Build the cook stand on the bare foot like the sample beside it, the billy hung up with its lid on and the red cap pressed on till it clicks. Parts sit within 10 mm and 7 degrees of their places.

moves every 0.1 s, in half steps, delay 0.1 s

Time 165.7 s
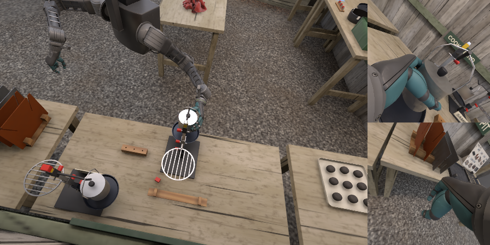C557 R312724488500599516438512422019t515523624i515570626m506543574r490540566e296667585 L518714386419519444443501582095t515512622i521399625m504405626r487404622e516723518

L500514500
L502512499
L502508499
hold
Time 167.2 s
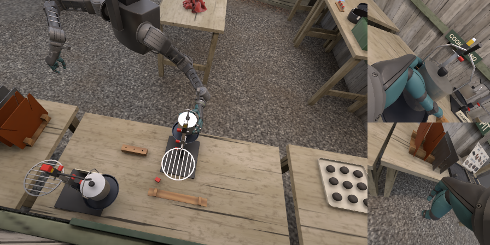C557 R312724488500599516438512422019t515523624i515570626m506543574r490540566e296667585 L518717386419519444443501582096t516528614i521384617m504386621r487388618e515724518

Li500502502m500498499r500497498
hold
Lt499498501
hold
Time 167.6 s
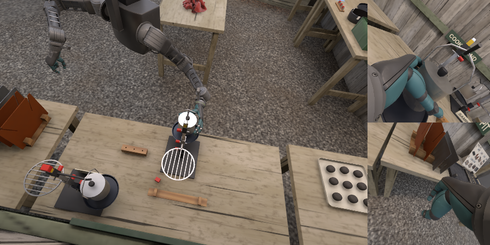C557 R312724488500599516438512422019t515523624i515570626m506543574r490540566e296667585 L518717386419519444443501582096t516523617i521384618m504383620r487383616e515724518

L504500502
L517498513
L535496523
L547494532
L551492535
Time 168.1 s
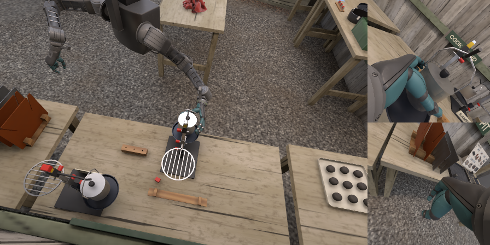C557 R312724488500599516438512422019t515523624i515570626m506543574r490540566e296667585 L523717390419519444443501582096t515522618i521384618m504383620r487383615e515724520

L552494532
L548494530
L539494526e507492508
L528496520e507492508
